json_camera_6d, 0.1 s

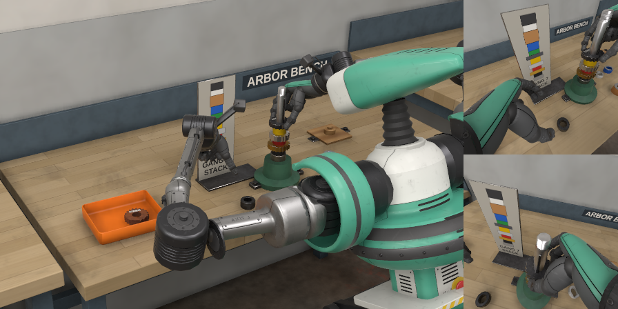R 125 -91 1834, -46 87 20, -47 -43 77, 34, tips 15 12 124, 14 78 125, 7 45 62, -10 43 56, -22 42 51. L -10 18 1722, 44 68 58, 37 45 -81, 68, tips 15 -5 124, 24 -88 125, 6 -89 125, -10 -40 66, -22 -39 60. Base. Camera 957, 2 -88 -47
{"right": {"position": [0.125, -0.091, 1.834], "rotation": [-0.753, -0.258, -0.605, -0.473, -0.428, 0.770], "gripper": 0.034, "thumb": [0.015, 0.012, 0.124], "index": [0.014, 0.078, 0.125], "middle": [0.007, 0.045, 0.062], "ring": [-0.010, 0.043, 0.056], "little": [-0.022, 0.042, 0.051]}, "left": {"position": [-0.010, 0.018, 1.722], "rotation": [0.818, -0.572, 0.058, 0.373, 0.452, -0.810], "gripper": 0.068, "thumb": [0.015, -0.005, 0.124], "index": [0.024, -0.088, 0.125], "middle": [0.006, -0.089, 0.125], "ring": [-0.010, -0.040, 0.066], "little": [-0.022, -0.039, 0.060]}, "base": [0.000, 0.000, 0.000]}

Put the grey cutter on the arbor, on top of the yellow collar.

{"right": {"position": [0.125, -0.089, 1.836], "rotation": [-0.753, -0.258, -0.605, -0.472, -0.428, 0.771], "gripper": 0.034, "thumb": [0.015, 0.011, 0.124], "index": [0.014, 0.079, 0.125], "middle": [0.007, 0.045, 0.063], "ring": [-0.010, 0.044, 0.055], "little": [-0.022, 0.042, 0.051]}, "left": {"position": [-0.011, 0.018, 1.721], "rotation": [0.818, -0.572, 0.058, 0.373, 0.452, -0.811], "gripper": 0.068, "thumb": [0.015, -0.005, 0.124], "index": [0.024, -0.089, 0.125], "middle": [0.006, -0.089, 0.125], "ring": [-0.010, -0.040, 0.066], "little": [-0.021, -0.039, 0.060]}, "base": [0.000, 0.000, 0.000]}
